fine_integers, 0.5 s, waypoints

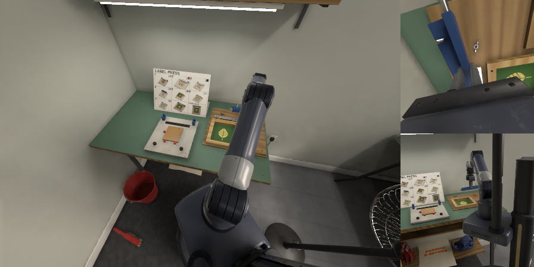R 496 -482 101, 0 0 -100, -83 56 -1, 16. Base. Camera 9 118 729, 56 -27 -79, -44 -90 0
49612,-48205,10143,-14641,27765,-86,1579,0,0,0

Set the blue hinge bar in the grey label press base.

48719,-39597,12202,-22058,22400,-151,28,17,1,0
